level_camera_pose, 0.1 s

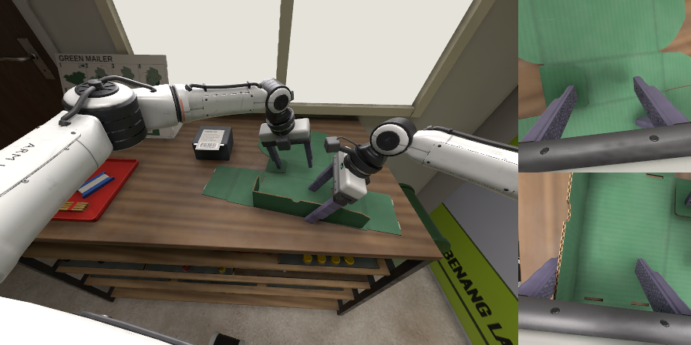R 150 442 323, -37 92 11, 25 -1 97, 100. L 114 422 464, 32 93 17, 93 -28 -23, 90. Base. Camera 459, 0 71 71, 100 0 0
R537610331463592511525499597100 L528605366532593517593472477090 B500500500

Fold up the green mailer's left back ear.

R537613330463593507525503597100 L528604366532593517593472477090
